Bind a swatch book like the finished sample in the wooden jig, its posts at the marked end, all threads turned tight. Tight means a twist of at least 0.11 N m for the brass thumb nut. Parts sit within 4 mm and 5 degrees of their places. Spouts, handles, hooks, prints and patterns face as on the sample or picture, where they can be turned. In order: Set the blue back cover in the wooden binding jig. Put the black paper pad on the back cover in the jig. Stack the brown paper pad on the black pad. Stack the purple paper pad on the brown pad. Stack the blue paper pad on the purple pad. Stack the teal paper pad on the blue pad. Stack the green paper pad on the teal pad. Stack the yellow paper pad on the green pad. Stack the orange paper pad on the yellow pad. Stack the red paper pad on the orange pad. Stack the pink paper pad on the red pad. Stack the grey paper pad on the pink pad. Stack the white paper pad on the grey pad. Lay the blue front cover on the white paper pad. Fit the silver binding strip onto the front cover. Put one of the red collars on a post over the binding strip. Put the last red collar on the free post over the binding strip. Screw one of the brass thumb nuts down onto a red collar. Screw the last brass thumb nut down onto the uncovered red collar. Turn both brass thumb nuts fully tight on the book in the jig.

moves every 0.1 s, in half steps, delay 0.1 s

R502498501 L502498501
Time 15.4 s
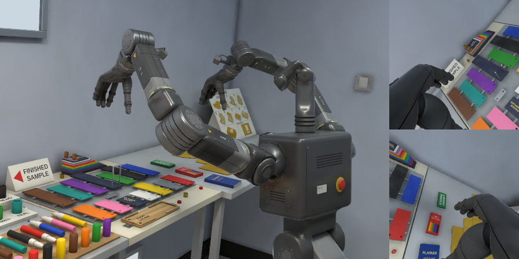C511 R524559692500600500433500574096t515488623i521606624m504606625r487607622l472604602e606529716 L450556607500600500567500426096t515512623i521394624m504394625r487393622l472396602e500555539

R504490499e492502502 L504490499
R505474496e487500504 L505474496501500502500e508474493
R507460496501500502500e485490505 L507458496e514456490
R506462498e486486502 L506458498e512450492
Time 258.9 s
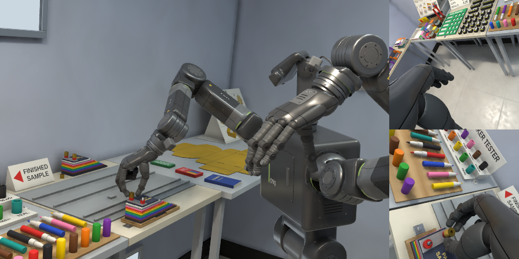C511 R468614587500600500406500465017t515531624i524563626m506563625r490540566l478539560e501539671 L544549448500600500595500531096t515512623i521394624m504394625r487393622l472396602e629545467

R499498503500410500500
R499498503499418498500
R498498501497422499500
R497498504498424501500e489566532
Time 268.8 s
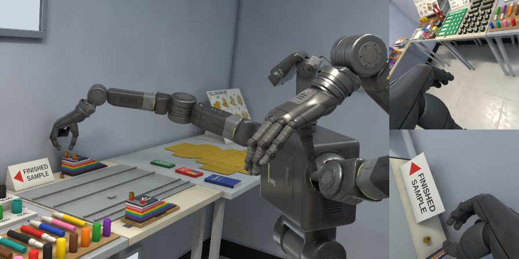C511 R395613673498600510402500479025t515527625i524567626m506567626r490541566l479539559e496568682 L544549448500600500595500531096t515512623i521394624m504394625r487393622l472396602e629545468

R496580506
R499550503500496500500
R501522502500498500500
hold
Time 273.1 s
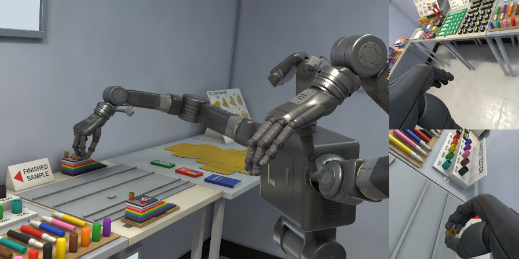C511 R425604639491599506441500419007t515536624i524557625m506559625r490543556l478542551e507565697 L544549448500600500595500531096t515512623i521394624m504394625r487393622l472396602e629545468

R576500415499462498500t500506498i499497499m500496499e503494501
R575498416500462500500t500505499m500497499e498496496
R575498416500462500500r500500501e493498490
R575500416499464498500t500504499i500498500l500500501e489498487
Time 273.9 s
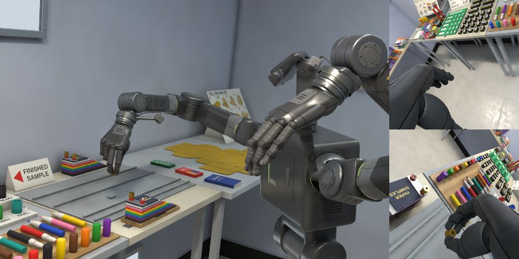C511 R455605604490599502488500401009t514535624i524558625m506559625r490542559l479541553e503563692 L544549448500600500595500531096t515512623i521394624m504394625r487393622l472396602e629545468

R573506417498472501500i499500500r500499503l500499502e479492466
R572508420500476500500t500506499i499498500m500497499
R569506423500480500500t501509497i499497499m500496498r500501499l500501499
R554514442499486498500i499496498m500495498r500500497l501501498
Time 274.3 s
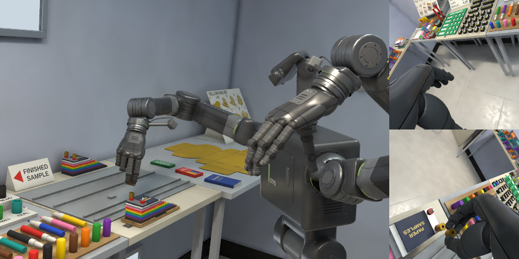C511 R470607587490599500505501400008t514536624i524558626m506559625r490541561l478540555e498562684 L544549447500600500595500531096t515512623i521394624m504394625r487393622l472396602e629545468

R531516464497492499500t500507498
R515510486497496499500t500506499i500496499m500496499r500501497l500501498
Rt500507498
Rl500501498
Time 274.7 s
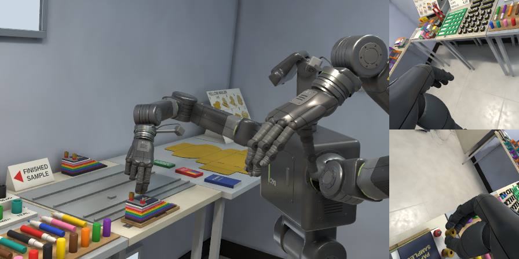C511 R474609582490599499509500400007t514536624i524557625m506559625r490542557l478541552e497562681 L544549447500600500595500531096t515512623i521394624m504394625r487393622l472396602e629545468

Rt500506498i499497499r499501499
Rt500504499i499498500m500497499
Rt500503499i499499499m500498499r500500501l500499501
Rt500503499r500499502l500499502
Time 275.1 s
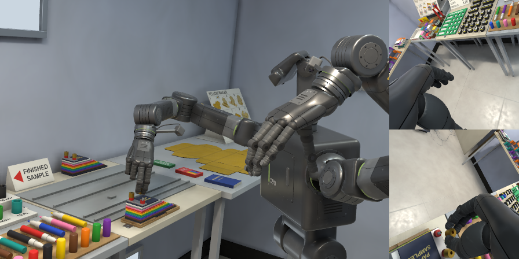C511 R474609582490599499509499400008t514536624i524558626m506559625r490543557l478542551e497562681 L544549447500600500595500531096t515512623i521394624m504394625r487393622l472396602e629545468

R498500505r500499503l501499503
Ri500499500
Rt500507498i500497499m500496498
Rt501508498i499496499r500501498l500500499
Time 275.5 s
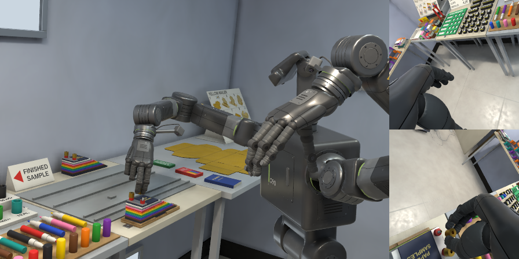C511 R474609583490599498509499400008t514535624i524558625m506559625r490542560l479541554e497563681 L544549447500600500595500531096t515512623i521394624m504394625r487393622l472396602e629545468

Rl500501498
Rm500496498
R503500501t500507498r500501498l500501498
R507504501499500498500t500506498m500496499
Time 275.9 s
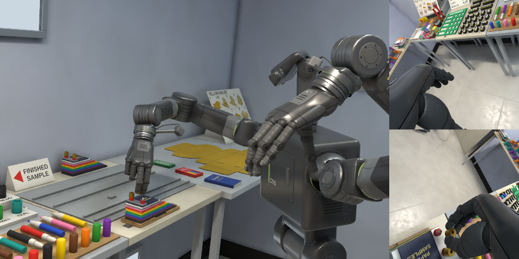C511 R474610583490599498509499400007t515536624i524558625m506559625r490543558l478542552e497563681 L544549447500600500595500531096t515512623i521394624m504394625r487393622l472396602e629545468

R510506502497500495500i500497499m500497499r500500499
R511508504496500493500
R508506503t500505499l501499501
R505506502i499498500r500500501
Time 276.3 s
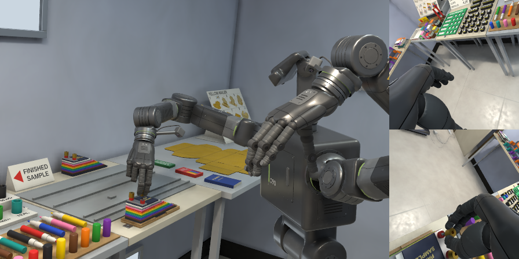C511 R476611583494600497509497400008t515536624i524558625m507559625r490543557l478542551e497564682 L544549447500600500595500531096t515512623i521394624m504394625r487393622l472396602e629545467

R504506503
R501508502l500500501
R501508502t500503499i500499499m500498499r500499501l500500501
R501508502r500499502l500500502
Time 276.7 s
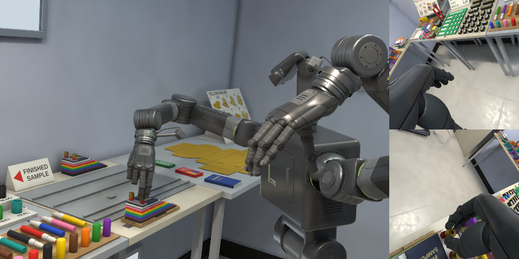C511 R476613582494600497509498400008t515535624i524558626m507559625r490542558l478541553e497565682 L544549447500600500595500531096t515512623i521394624m504394625r487393622l472396602e629545468

R501506502
Rt500503499r500499502l501499502
Rt500504499
Rt500506498i499498500m500497499
Rt500507498r500501498l500501499
Rt500505498r500501499l500500499
Rt500501500i500499500m500499500r500500499
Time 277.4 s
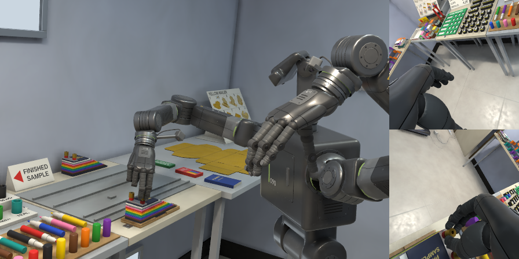C511 R476614582494600497509498400008t515535624i524558626m507559625r490542559l479540554e497565682 L544549447500600500595500531096t515512623i521394624m504394625r487393622l472396602e629545468

Rt500499500i500501499m500501500r500499501l500499501
Rt500498500i500502499m500502500
Rt500498500i500503500m500502500
Rt500498500i500503500m500503500
Rt500498500m500502500
Rr500500502l501500502
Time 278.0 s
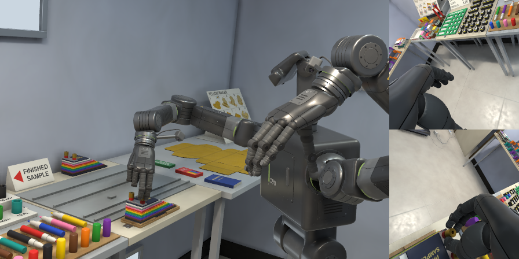C511 R476614582494600497509498400015t514532624i524561625m507562625r490541560l478540555e497565682 L544549447500600500595500531096t515512623i521394624m504394625r487393622l472396602e629545468

Rr500500503
Ri500501500r500501503l500500503
R501498502499500498500r500500502
R499498503503500492500r500500502l500500502e496496493
R498498501505498488500
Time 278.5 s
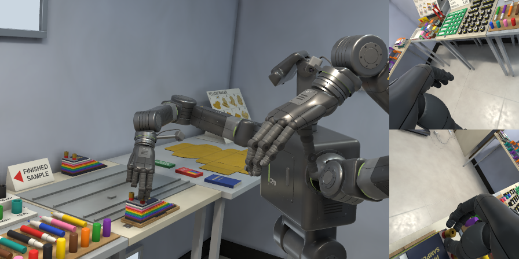C511 R476614582495600497509497400016t514532624i524562625m507563625r490541564l478539558e496565681 L544549447500600500595500531096t515512623i521394624m504394625r487393622l472396602e629545468

R497496499506486490500r500500502
R498496501502472495500r500499501l500500501
R499498503499452498500
R500500504500436500500e481520461
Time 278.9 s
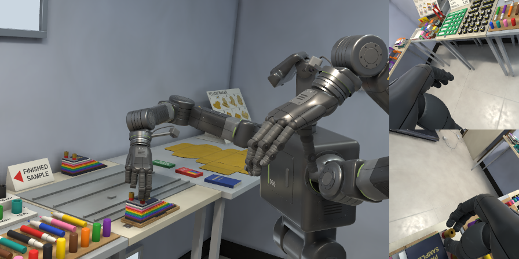C511 R476614582500600500522500403016t514532624i524562625m507563625r490540566l479539559e494567677 L544549447500600500595500531096t515512623i521394624m504394625r487393622l472396602e629545468

R501500502500416500500
R500498500500402500500e472512416
R500500500500394500500
R500498500500392500500
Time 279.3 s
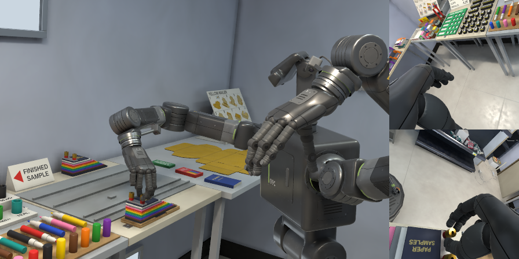C511 R476614582501600500574500432016t514531624i524562625m507563625r490540566l478539559e489570662 L544549447500600500595500531096t515512623i521394624m504394625r487393622l472396602e629545468

R501500502500390500500e486498395
R501498502500394500500t501502500i500499500m500497500
R501496502501406502500t501504500i500497500m500495500e500482420
R501498502501420502500e506468435
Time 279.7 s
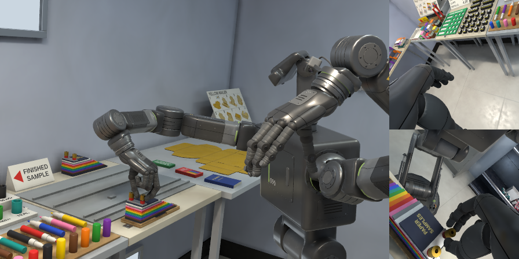C511 R476614582501600500600499500014t515532624i524562625m507561625r490540566l478539560e487570643 L544549447500600500595500531096t515512623i521394624m504394625r487393622l472396602e629545468

R500498504501440502500t500504500i500497500m500495500
R500496504500462500500t500499500i500497501m499500500e506476471
R502500504500490500500i500497501
R500498504501518502500i500496500
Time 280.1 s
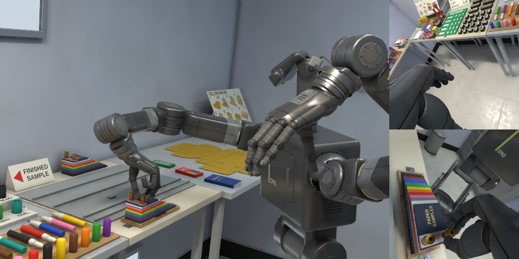C511 R476614582501600500593499536010t515533625i524559626m506558626r490540566l478539560e488565637 L544549447500600500595500531096t515512623i521394624m504394625r487393622l472396602e629545468

R500500504501548502500t500502499i500498499m500499499
R499498503500568500500t500507499i499497499m500496499l500500499e500498549
R501498502498588501500t501510497i499496498m500494498r500500497l501500497
R501498502498602501500t501511497i499495498m500493498e504496589
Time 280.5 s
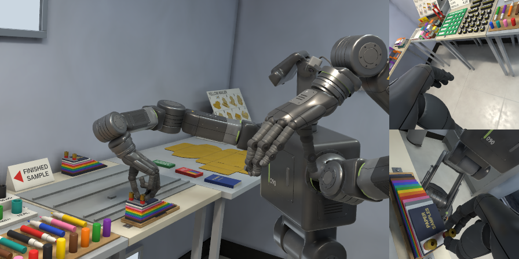C511 R475614582500600501600500501008t515535624i524557626m506559625r490540566l478539559e487565646 L544549447500600500595500531096t515512623i521394624m504394625r487393622l472396602e629545468

R502498504498610501500i499494498
R502498504500610500500t501510497r500500497l501500498e519488602
R502498504500612500500m500494497l500500498
R501498502498610501500r500500497l500500498e534470590
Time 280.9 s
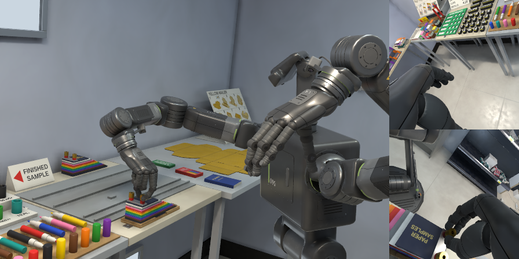C511 R476614582500600501574501432007t515535624i524557625m506558626r491540562l479539556e491563666 L544549448500600500595500531096t515512623i521394624m504394625r487393622l472396602e629545468

R501498502498608501500r500500497l500500498
R502498504498606501500
R502498504497596499500r499501497l500501498e535446539
R501498502498582501500
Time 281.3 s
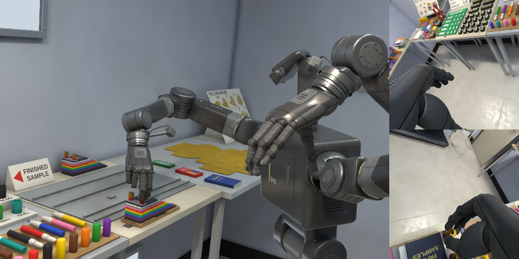C511 R476614582500600500508500400007t515535624i524556625m506558625r491540559l479540554e498554679 L544549447500600500595500531096t515512623i521394624m504394625r487393622l472396602e629545467

R501498502500574500500
R503498501500572500500r500501499l500501499e529420481
R501498502500568500500e520438477
R501498502500568500500e505474482
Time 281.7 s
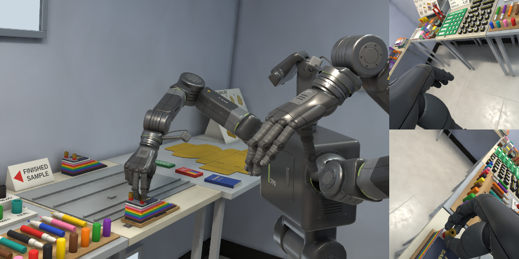C511 R476614582500600500458500409007t515535624i524556625m506558625r490541557l478541552e503540677 L544549447500600500595500531096t515512623i521394624m504394625r487393622l472396602e629545468

R501498502500574500500t502511497r500502499l500501499e486512485
R501498502500586500500e478514469
R501498502500598500500
R501498502500604500500
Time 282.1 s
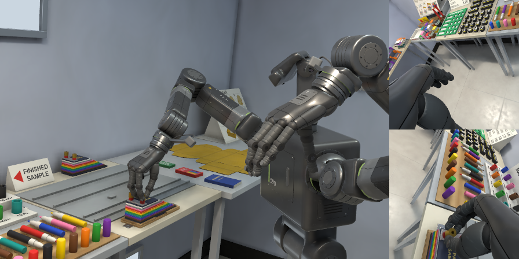C511 R476614582500600500417500444006t515536624i524557625m506558625r490543556l478542551e500541670 L544549448500600500595500531096t515512623i521394624m504394625r487393622l472396602e629545468

R500498500500610500500
R498498501500612500500e492474388
R499498503501610502500
R499498503501610502500e500488393
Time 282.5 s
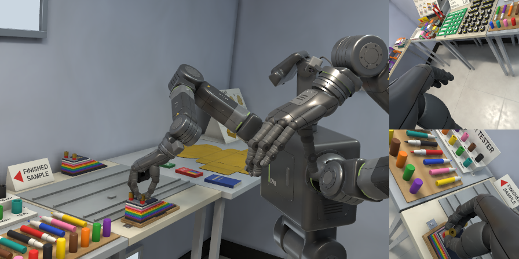C511 R476614582500600499401500517007t515536624i524557625m506558625r490543556l478542551e498536650 L544549447500600500595500531096t515512623i521394624m504394625r487393622l472396602e629545468

R501498502500606500500
R501498502500594500500
R501498502500578500500
R502498504500556500500e501508462
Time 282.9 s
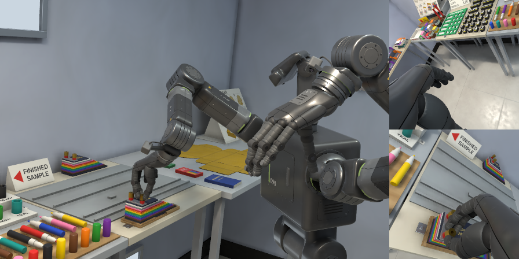C511 R476614582499600500435499576007t515536624i524557625m506558625r490543556l478542551e497538635 L544549447500600500595500531096t515512623i521394624m504394625r487393622l472396602e629545468

R502498504500534500500t501506498i499497499m500496498
R502498504500516500500t500501500i500499500m500499500
Rt500499500i500501500m500501500
Rt500499500i500502500m500502500
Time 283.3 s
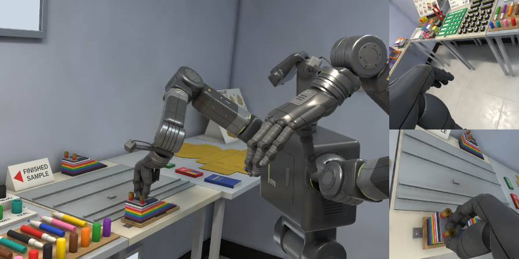C511 R476614582499600500453499588008t515534624i525557626m507558625r490543556l478542551e498538632 L544549447500600500595500531096t515512623i521394624m504394625r487393622l472396602e629545468

Rt500498500i500502500m500502500
Rt500498500i500503500m500503500
Rt500497500i500503500m500503500
Rt500498500
Rt500499500i500502500r500498502l500499501
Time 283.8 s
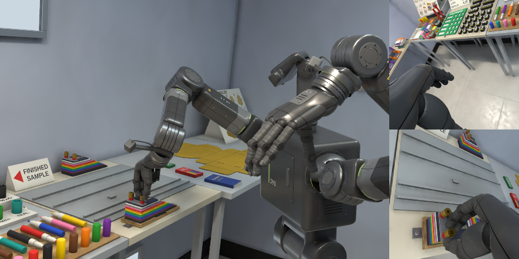C511 R476614582499600500453499588016t515531625i525561626m507562625r490543556l478542551e498538632 L544549447500600500595500531096t515512623i521394624m504394625r487393622l472396602e629545468

Ri499502500r500498506l501498505
Ri499501500r500500505l500498503
Rr500499504l501498505
Rr500500502l500500503
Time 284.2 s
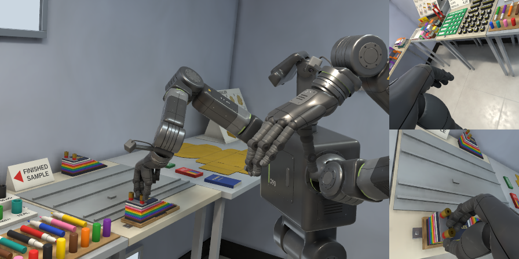C511 R476614582499600500453499588017t515531625i524563626m507562625r490541561l478540555e498538632 L544549447500600500595500531096t515512623i521394624m504394625r487393622l472396602e629545468

Rr500500502
Rr500500502l500500502
Rr500500502
R501498502500490500500r500500502
R501498502500476500500r500500502l501500501
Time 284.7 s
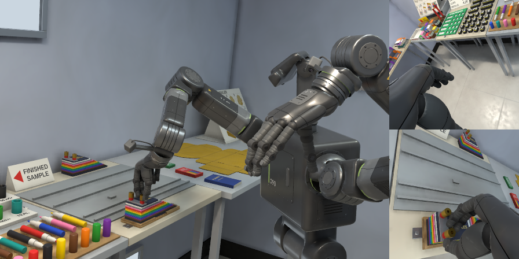C511 R476614582499600500453499588017t515531625i524563626m507562625r490541564l478539558e498538632 L544549447500600500595500531096t515512623i521394624m504394625r487393622l472396602e629545468

R501498502499456498500
R502498504499436498500r500499501
R500498504500416500500e504484558
R502498504498400501500
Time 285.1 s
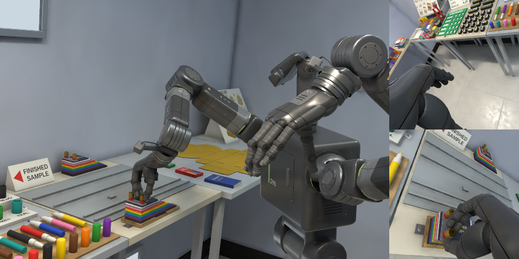C511 R476614582500600500425500566017t515531625i524563626m507562625r490540566l479539559e498536640 L544549447500600500595500531096t515512623i521394624m504394625r487393622l472396602e629545468

R502498504498392501500
R502498504500390500500e502512604
R499498503500390500500m500501500
R501498502500390500500e510528606
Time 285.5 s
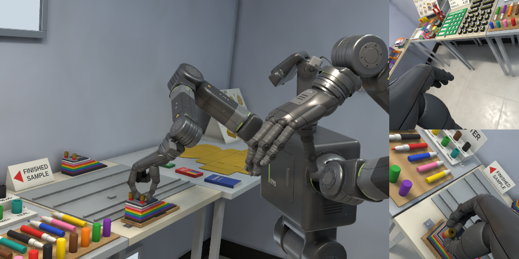C511 R476614582500600500400500497017t515531625i524563626m507562625r490540566l479540559e498538660 L544549448500600500595500531096t515512623i521394624m504394625r487393622l472396602e629545468

R502500504497396499500
R500500504497404499500
R497500504500410500500e509534558
R496498502500418500500
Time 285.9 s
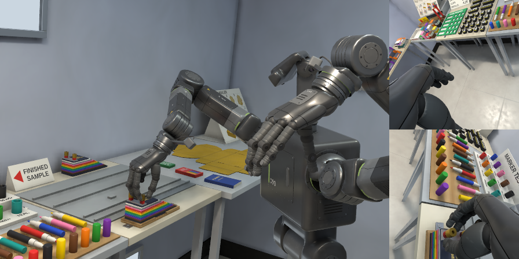C511 R476614582500600500426500432017t515531625i524563626m507563625r490540566l479540559e500546677 L544549448500600500595500531096t515512623i521394624m504394625r487393622l472396602e629545468

R498498501498422501500
R499498503497424499500
R499498503500422500500
R499498503500420500500
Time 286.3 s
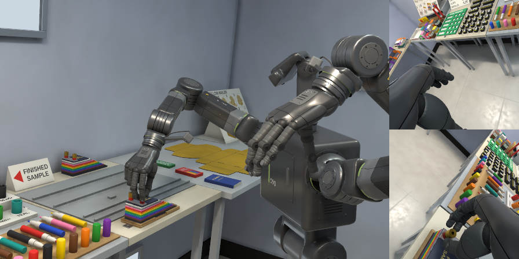C511 R476614582500600500472500404017t515531625i524563626m507563625r490540566l479540559e499554681 L544549447500600500595500531096t515512623i521394624m504394625r487393622l472396602e629545468

R499500503500412500500
R499500503500404500500
R501500502498394501500e465542437
R500498500497390499500
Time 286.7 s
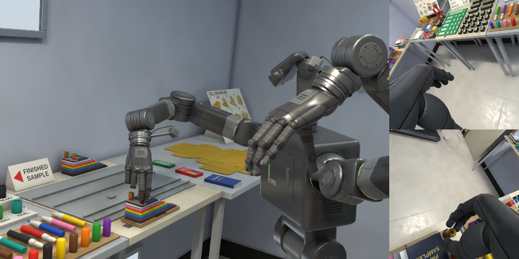C511 R475614583500600501534501406017t515531625i524563626m507563625r490540566l479540559e493565673 L544549447500600500595500531096t515512623i521394624m504394625r487393622l472396602e629545468

R500498500500390500500e469518406
R501498502500388500500
R503498501500390500500e481504393
R501500502500390500500t500501500i500499500
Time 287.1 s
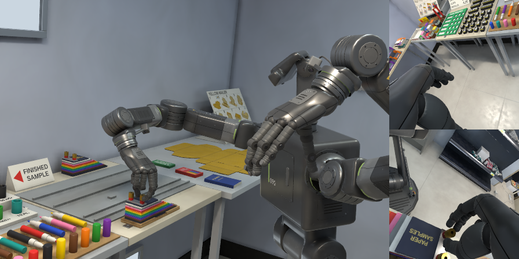C511 R476614582501600499590499456017t515531625i524563626m507563625r490540566l479540559e488568654 L544549447500600500595500531096t515512623i521394624m504394625r487393622l472396602e629545468

R501500502501398502500t500506500i500494500m500495500e495494404
R501498502501408502500e502488423
R500498504502430504500t500503500i500494500m500495500
R500498504502450504500t499499500i500498500m500495500e504484462
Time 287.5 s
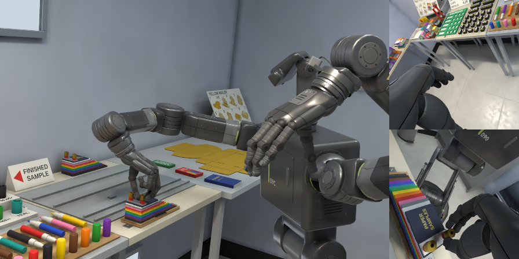C511 R476614582502600499598499522011t516533625i524559626m507559625r490540566l479540559e487567639 L544549447500600500595500531096t515512623i521394624m504394625r487393622l472396602e629545468

R499498503501478502500t499503499i500497499m500499500
R499498503501506502500t500508498i499496499m500498499e503484496
R499500503501536502500t501513496i499494498m499497498r500500497l500500498e501492520
R500498504501560502500t502514495i498493497m499495497
